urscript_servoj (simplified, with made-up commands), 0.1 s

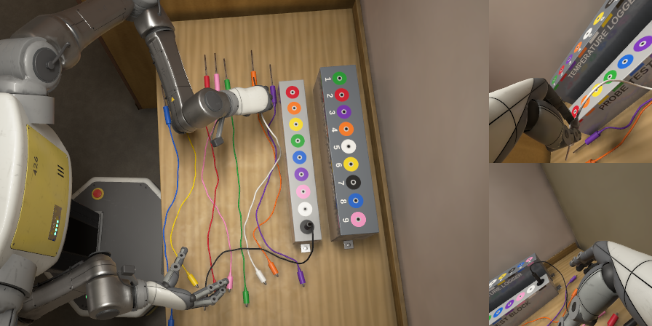R joints -29 9 -36 139 -28 -46 90, 407 -112 213, 54 67 -50, 78 -63 0, 104, tips 9 -10 133, 25 112 135, 7 113 135, -11 113 131. L joints 24 55 -61 125 -3 -94 75, 532 320 153, 9 36 -93, -97 -18 -16, 2, tips 16 -38 135, 17 -64 135, 7 -49 68, -11 -47 60. Torso joints 856. Base. Camera 512 -169 1460, -1 24 -97, 100 2 -1
right: servoj([-0.5138, 0.1568, -0.6364, 2.4241, -0.4852, -0.7968, 1.5787])
right: rq_move(0)
right: set_thumb([0.009, -0.010, 0.133])
right: set_index([0.025, 0.112, 0.135])
right: set_middle([0.007, 0.113, 0.135])
right: set_ring([-0.011, 0.113, 0.131])
left: servoj([0.4201, 0.9609, -1.0584, 2.1883, -0.0543, -1.6402, 1.3088])
left: rq_move(250)
left: set_thumb([0.016, -0.038, 0.135])
left: set_index([0.017, -0.064, 0.135])
left: set_middle([0.007, -0.049, 0.068])
left: set_ring([-0.011, -0.047, 0.060])
set_torso([0.856])
set_base([0.000, 0.000, 0.0000])

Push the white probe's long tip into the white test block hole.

right: servoj([-0.5133, 0.1569, -0.6367, 2.4252, -0.4849, -0.7983, 1.5783])
left: servoj([0.4406, 0.9006, -0.9988, 2.2054, -0.0183, -1.6545, 1.3980])
left: rq_move(255)
left: set_thumb([0.019, -0.053, 0.130])
left: set_index([0.019, -0.049, 0.131])
left: set_middle([0.007, -0.049, 0.067])
left: set_ring([-0.011, -0.046, 0.060])
set_base([0.000, 0.000, 0.0002])
